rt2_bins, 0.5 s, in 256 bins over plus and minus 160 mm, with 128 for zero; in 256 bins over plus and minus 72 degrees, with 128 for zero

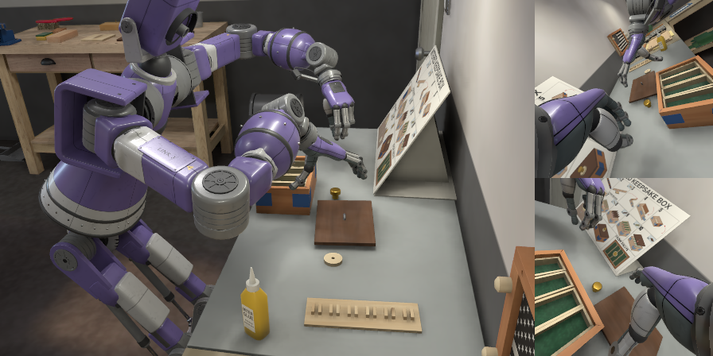R 471 4 946, -1 1 -100, 86 52 0, 96, tips 15 -34 108, 21 128 109, 4 128 110, -13 129 106. L 477 239 973, 8 -15 -99, -49 85 -17, 14, tips 15 -32 125, 24 -61 125, 7 -61 125, -10 -40 66. Base. Camera 587 -1032 1507, -21 86 -46, 98 21 -6

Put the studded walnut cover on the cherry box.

0 155 106 120 127 127 94 0 128 128 128 128 128 128 128 128 128 128 128 128 128 128 128 128 128 128 218 128 128 128 128 128 128 128 128 128 128 128 128 128 128 128
